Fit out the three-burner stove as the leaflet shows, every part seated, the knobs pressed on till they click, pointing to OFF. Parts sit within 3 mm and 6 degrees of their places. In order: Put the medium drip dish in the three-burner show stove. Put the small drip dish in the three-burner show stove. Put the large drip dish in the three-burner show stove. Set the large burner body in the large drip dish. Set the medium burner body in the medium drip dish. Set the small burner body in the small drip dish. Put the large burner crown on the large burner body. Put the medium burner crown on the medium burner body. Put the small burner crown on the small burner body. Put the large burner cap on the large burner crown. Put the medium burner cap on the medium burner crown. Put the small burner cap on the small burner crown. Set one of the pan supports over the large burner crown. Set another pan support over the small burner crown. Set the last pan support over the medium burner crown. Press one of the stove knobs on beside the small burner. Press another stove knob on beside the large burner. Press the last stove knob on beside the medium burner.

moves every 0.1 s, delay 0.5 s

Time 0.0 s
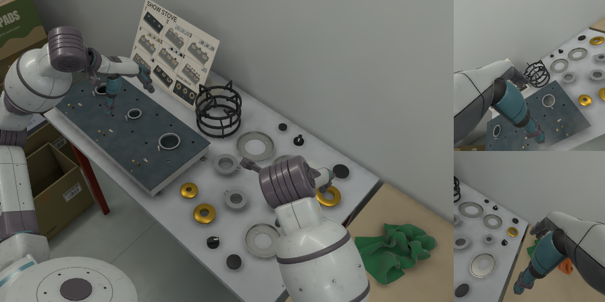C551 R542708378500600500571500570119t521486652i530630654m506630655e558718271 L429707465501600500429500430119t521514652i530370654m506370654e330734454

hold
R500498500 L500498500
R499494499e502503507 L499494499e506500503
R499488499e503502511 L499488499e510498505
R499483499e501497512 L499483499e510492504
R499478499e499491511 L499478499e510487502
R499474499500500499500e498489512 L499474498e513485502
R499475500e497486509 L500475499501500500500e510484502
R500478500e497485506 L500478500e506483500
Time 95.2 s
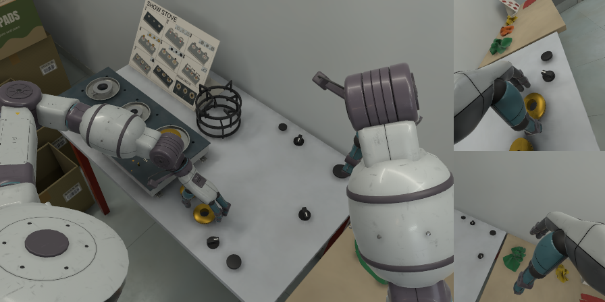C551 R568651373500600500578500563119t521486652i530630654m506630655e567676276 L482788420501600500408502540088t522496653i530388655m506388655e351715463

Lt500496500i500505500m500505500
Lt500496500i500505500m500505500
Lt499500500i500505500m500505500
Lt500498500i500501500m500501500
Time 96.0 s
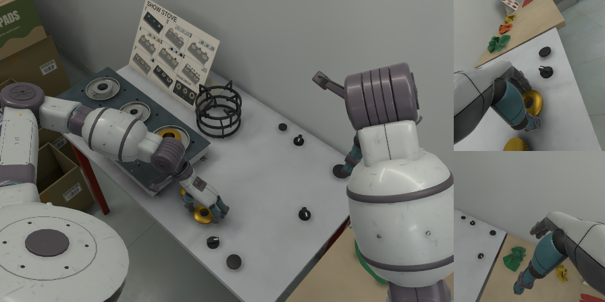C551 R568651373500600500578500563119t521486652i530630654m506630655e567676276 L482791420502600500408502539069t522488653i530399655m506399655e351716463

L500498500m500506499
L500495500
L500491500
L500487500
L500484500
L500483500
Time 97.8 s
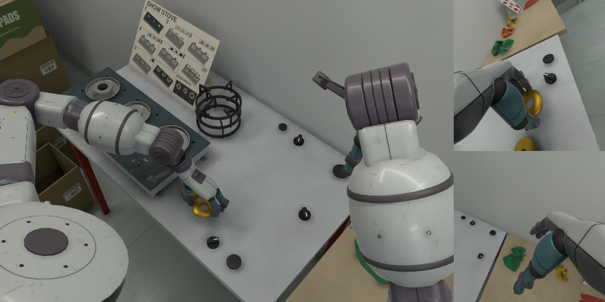C551 R568651373500600500578500563119t521486652i530630654m506630655e568676276 L481779421502600500408502539066t522486653i530399654m506399654e346711461

L460484552501494501500
L459486552501494501500
L459487552500494501500
L459489553500494501500
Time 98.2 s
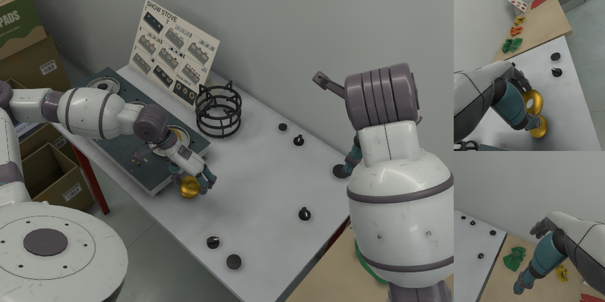C551 R568651373500600500578500563119t521486652i530630654m506630655e568676276 L467766437502600500406502533066t522486653i530399654m506399654e328707453

L460491553501494501500e479499485
Re500500501 L459492553501494501500e483502487
L459492553501494501500
L459493553501493501500
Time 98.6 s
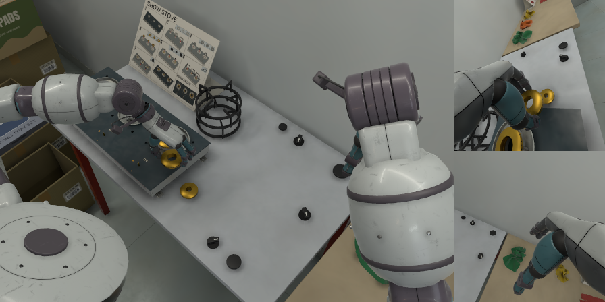C551 R568651373500600500578500563119t521486652i530630654m506630655e568676276 L451760459502600501403502525066t522486653i530399654m506399654e314705445

L459496552501493501500
L459496553501494501500
L459497553500494501500
L459499552500494501500
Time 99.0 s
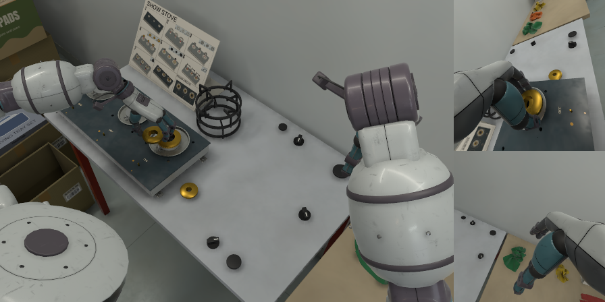C551 R568651373500600500578500563119t521486652i530630654m506630655e567676276 L434756480502600501401502517066t522486653i530399654m506399654e307705439

Re500499500 L460500553501494501500e504503504
L460501553501494502500
L460503553501494502500
L459507552501494502500
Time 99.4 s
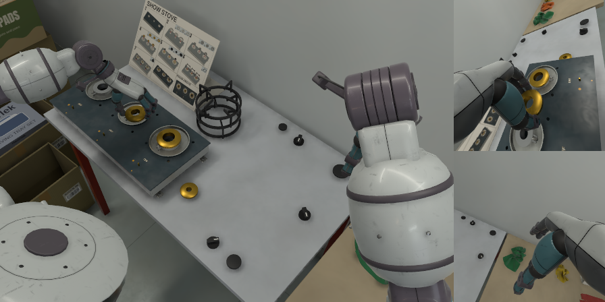C551 R568651373500600500578500563119t521486652i530630654m506630655e568676276 L417754502501600501400501508066t522486653i530399654m506399654e304704437

L461510551501494501500t499488499
L464512548502494501500
L471515538501495501500
L480517527501497501500
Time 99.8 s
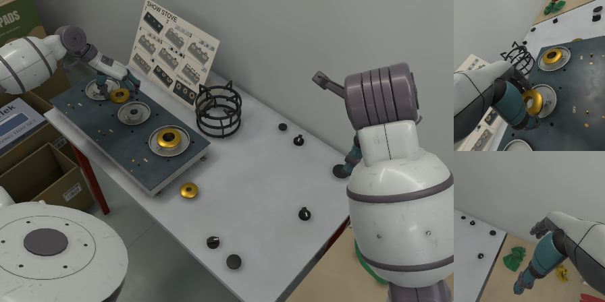C551 R568651373500600500578500563119t521486652i530630654m506630655e568676276 L400754524501600501400501499066t522486653i530399654m506399654e307705439

L489517516501498501500
L494516509
L498510504
L500504501501500501500
